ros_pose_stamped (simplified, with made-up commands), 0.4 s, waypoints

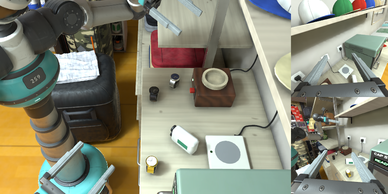R 413 -66 330, -13 99 -7, 97 11 -19, 80. L 370 330 462, 96 2 -29, -1 -99 -10, 80. Camera 684 -202 912, -40 47 -79, 76 65 0
right_pose: {position: {x: 0.4131, y: -0.0665, z: 0.3300}, orientation: {x: -0.534, y: -0.500, z: -0.398, w: 0.554}}
right_gripper: {position: 0.0800}
left_pose: {position: {x: 0.3700, y: 0.3304, z: 0.4617}, orientation: {x: -0.803, y: 0.034, z: -0.594, w: 0.040}}
left_gripper: {position: 0.0800}

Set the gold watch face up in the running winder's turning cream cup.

left_pose: {position: {x: 0.4535, y: 0.2778, z: 0.3464}, orientation: {x: -0.806, y: 0.026, z: -0.590, w: 0.040}}
